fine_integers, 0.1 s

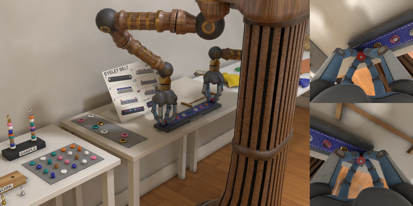R 339 -323 50, 0 0 -100, -46 -89 0, 22, tips 0 -22 178, 20 1 178, 7 20 177, -23 2 178. L 385 119 49, 0 0 -100, 22 -98 0, 23, tips 0 23 179, 22 -7 178, -4 -20 178, -20 4 178. Base. Camera -725 1727 942, 55 -75 -38, -81 -59 1
33918,-32323,5006,-30512,7473,3,2222,0,-2183,17782,2007,110,17769,665,1998,17693,-2333,234,17825,38529,11910,4950,31211,3503,14,2309,0,2254,17858,2159,-750,17823,-353,-2015,17784,-1981,380,17808,0,0,0

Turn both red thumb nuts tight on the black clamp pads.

33793,-32207,5005,-30484,7571,33,719,100,-1146,17200,586,838,16975,-858,689,16957,-587,-893,16875,38689,11897,4953,31290,-2931,-2,858,-100,982,17233,427,919,16837,873,-530,16967,-379,-937,16905,3,10,-4
